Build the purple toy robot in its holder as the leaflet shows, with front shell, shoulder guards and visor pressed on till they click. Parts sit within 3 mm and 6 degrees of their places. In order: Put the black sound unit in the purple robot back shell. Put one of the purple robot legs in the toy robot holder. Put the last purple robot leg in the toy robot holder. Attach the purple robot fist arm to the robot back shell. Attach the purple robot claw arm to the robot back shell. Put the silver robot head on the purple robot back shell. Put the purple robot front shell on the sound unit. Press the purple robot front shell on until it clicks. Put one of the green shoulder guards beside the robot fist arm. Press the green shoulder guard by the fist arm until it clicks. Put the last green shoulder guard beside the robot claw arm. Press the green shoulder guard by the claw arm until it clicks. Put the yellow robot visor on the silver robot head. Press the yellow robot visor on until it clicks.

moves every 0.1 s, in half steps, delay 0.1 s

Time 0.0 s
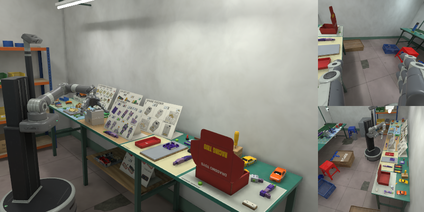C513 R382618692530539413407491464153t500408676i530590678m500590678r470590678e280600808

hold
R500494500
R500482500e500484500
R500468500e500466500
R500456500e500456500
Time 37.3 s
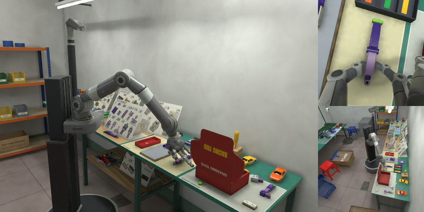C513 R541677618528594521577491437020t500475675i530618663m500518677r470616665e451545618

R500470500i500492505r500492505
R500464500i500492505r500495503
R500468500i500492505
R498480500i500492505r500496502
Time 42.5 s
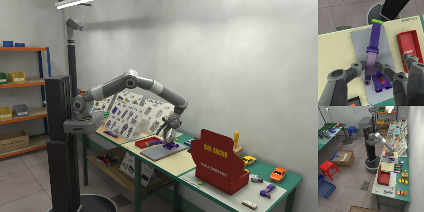C513 R520657655466594492454491589020t500476675i530595676m500518677r470595676e458549636

R491518512500464500500
R493520512498466500500
R495520510498470500500
R496518504500480502500
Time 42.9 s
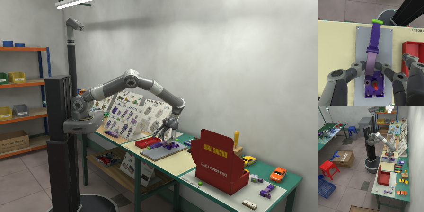C513 R519661657469594484434491575020t500476675i530595676m500518677r470595676e459549639

R498514500500488500500
R500508500
R500502502
R500500500500500500500
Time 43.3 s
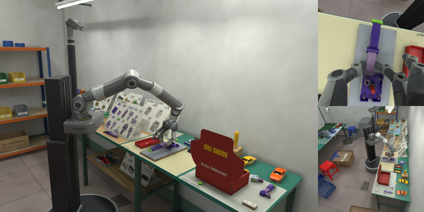C513 R518664657470593480427491567020t500476675i530595676m500518677r470595676e459550640

hold
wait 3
R498502502500496500500
R498506504498492502500
R498510504
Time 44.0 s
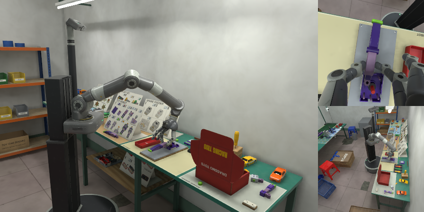C513 R518665657470593480426491567020t500476675i530595676m500518677r470595676e459549640

R500514500
R500516498
R500516500
R500516500
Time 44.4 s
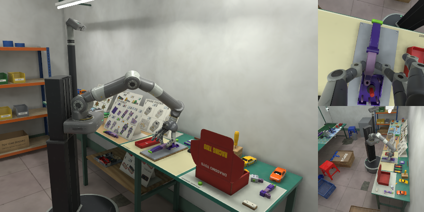C513 R518668657470593478424491565020t500476675i530595676m500518677r470595676e460551641

R500516500
R500514500
R500514500
R500512500
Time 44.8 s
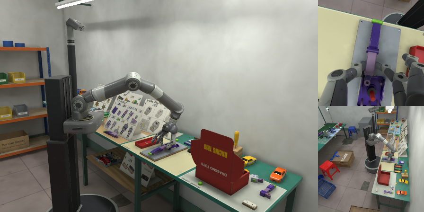C513 R518671658470593478424491565020t500476675i530595676m500518677r470595676e461553641

R500508500
R500504500
hold
hold
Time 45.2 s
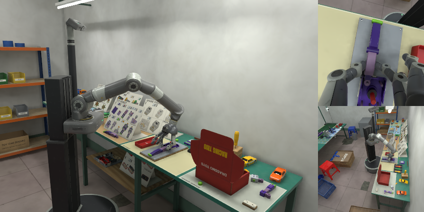C513 R518673658470593478424491565020t500476675i530595676m500518677r470595676e462555641

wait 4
Rt500512496m500482493
Rt500501500m500499500
Rt500498500m500501500
Rt500497500m500502500
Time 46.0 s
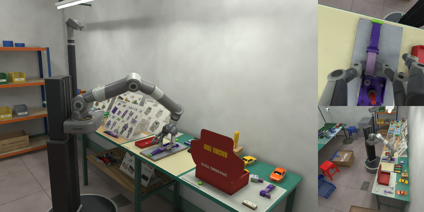C513 R518673658470593478424491565023t500475675i530595676m500520678r470595676e462555641

Rt500497500m500502500
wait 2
Rt500501500i500511494m500503500r500511495
R500498500t500501500i500517491m500503500r500520489
R500492500i500517491m500503500r500520488
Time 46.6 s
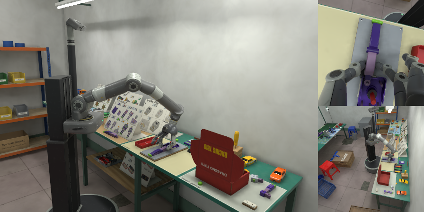C513 R518673658470593478424491565028t500472675i530596675m500523678r470597675e462555641

R500484500t500500501i500515490m500502500r500516489
R500474500i500514490r500511491
R500470500i500511491r500508494
R500472500i500507494
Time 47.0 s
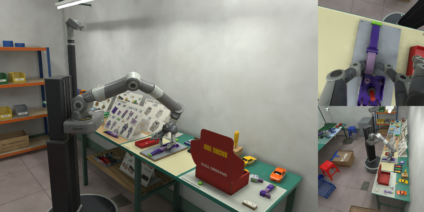C513 R518670658470593478424491565031t500472676i530617663m500526678r470620661e461553642

R498482500500500500500
Ri500505496r500501499
hold
Ri500504496
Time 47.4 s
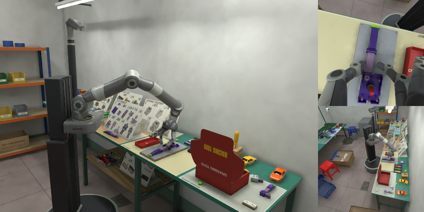C513 R518666658471593478424491565031t500472676i530621660m500526678r470624657e460550641

Ri500501499
hold
hold
R494494502500494500500t500494500m500506500
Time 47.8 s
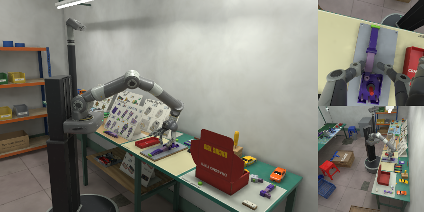C513 R518666658471593478424491565031t500472676i530625657m500526678r470625657e460550642

R482488503498488500500
R453488512496478500500
R423490520494470502500e468448502
R407492523494470502500
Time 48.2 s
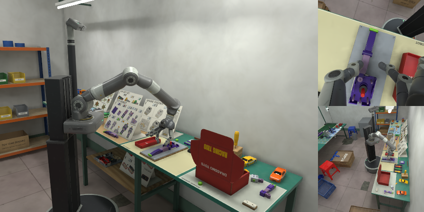C513 R510664659474593473416492554042t500467676i530625657m500531678r470625657e457545642

R400494527494472502500
R398496531494472502500
R398498533496472502500
R400498533496474502500
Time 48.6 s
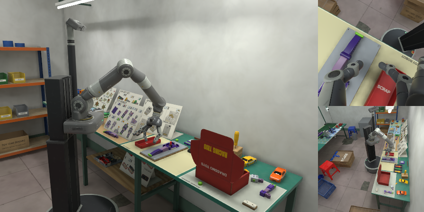C513 R488663665481591463406494534043t500466676i530625657m500532678r470625657e448532645

R400498535496474502500
R400500539494474502500
R402500543494474500500
R404500545496474500500e478482537
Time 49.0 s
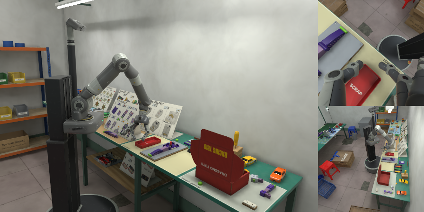C513 R466663673489589457401495514043t500466676i530625657m500532678r470625657e440524651

R405500547496474500500
R407500551496474500500
R411500556494472500500
R411502560494470500500
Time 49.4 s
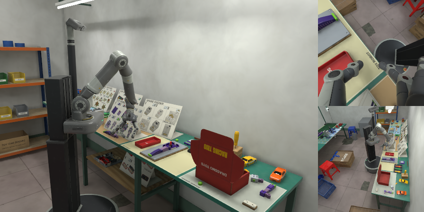C513 R446663684501588452400497494043t500466676i530625657m500532678r470625657e435520661

R415502562496470500500
R419502566496470498500
R422502572496468498500
R428504576496466498500
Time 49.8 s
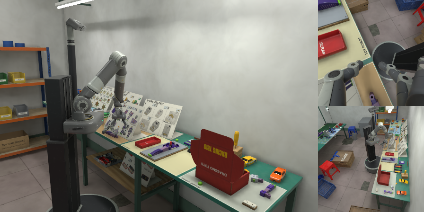C513 R427663698514586451405498470043t500466676i530625657m500532678r470625657e432521677

R436504579496466498500e484530583
R444506577496466496500e478532581
R452506578496464496500e468528578
R460506574496464494500e462524572
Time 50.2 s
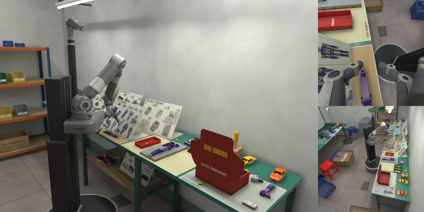C513 R414664716530583453416499446043t500466676i530625657m500532678r470625657e427527696

R469506566496466494500
R477508555498466496500
R484510543500470496500
R491510524500478496500
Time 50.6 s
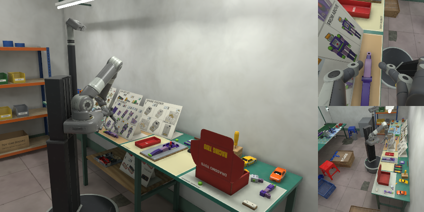C513 R408666730544581461433501426043t500466676i530625657m500532678r470625657e419532710

R495510510500486498500
hold
R500502500
hold
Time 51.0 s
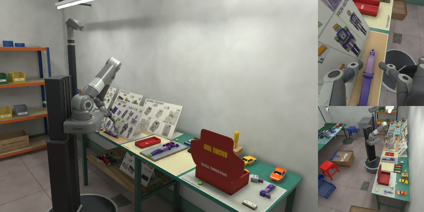C513 R407668732548580465440501420043t500466676i530625657m500532678r470625657e416534714

hold
hold
R500508502500500498500
R500516504
R498522504
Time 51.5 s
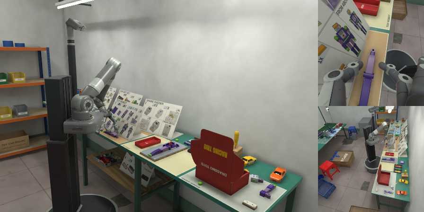C513 R407669733549580465440502420043t500466676i530625657m500532678r470625657e416534714

R500524500
R500524498
R500524500
R500518500
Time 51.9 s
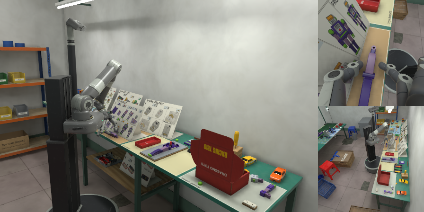C513 R407674733549580465440502420043t500466676i530625657m500532678r470625657e416539718

R500512500
R500508500
hold
hold
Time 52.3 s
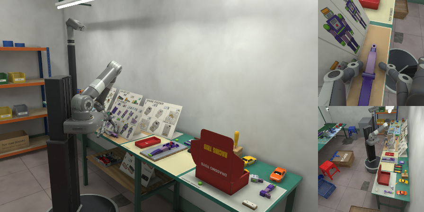C513 R407677733549580465440502420043t500466676i530625657m500532678r470625657e416541720

hold
Rt500506500m500495500
hold
Rt500506500m500495500
Rt500506500m500495500
Rt500506500m500495500
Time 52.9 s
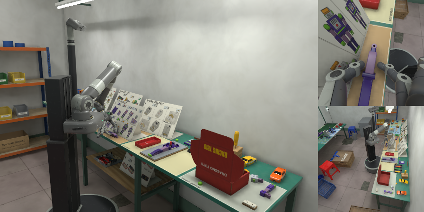C513 R407677733549580465440502420035t500470676i530625657m500528678r470625657e416541720

Rt500506500m500495500
Rt500506500m500495500
Rt500504498i500499501m500494498r500499501
Rt500512495i500495504m500480492r500494505
